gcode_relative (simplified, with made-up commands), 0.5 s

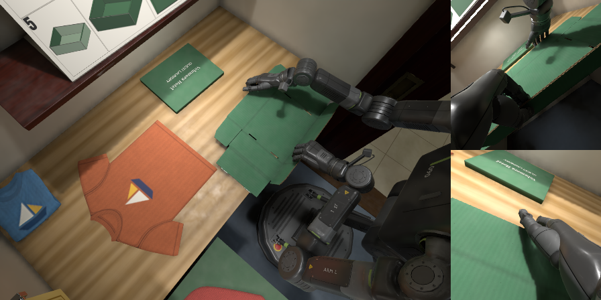R 584 -128 6, 0 31 -95, 100 0 0, 0, tips 64 96 79, 23 81 105, 5 84 111, -14 78 106, -32 68 90. L 321 -21 50, 37 -2 -93, -92 10 -37, 0, tips 15 -38 124, 20 -51 126, 4 -50 125, -12 -48 122, -27 -48 109. Base. Camera 368 413 857, 19 -31 -93, -76 -64 6

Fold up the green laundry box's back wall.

T1 M100 (little) -0.2 -0.1 1.2
T2 G91 G1 X1.0 Y-0.4 Z0.3 A0.1 B1.0 C0.0 S0.0
T2 M100 (thumb) -0.5 23.1 8.8
T2 M100 (index) 0.7 -16.3 5.6
T2 M100 (middle) -0.6 -5.9 1.9
T2 M100 (ring) -0.4 -3.8 0.9
T2 M100 (little) 0.6 -2.1 -0.8
